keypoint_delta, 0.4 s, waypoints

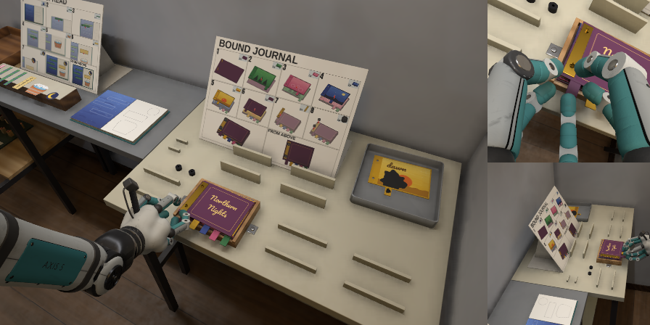R -185 629 460, 28 52 81, 67 49 -55, 30, tips 0 -23 147, 22 -7 147, 13 20 147, -14 18 147, -22 -7 147. Base. Camera 703, -2 72 70, 100 3 0

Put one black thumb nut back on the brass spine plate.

R534433621454583440451565439t500501500i500500500m500498500r500500501l501500500 B500500500
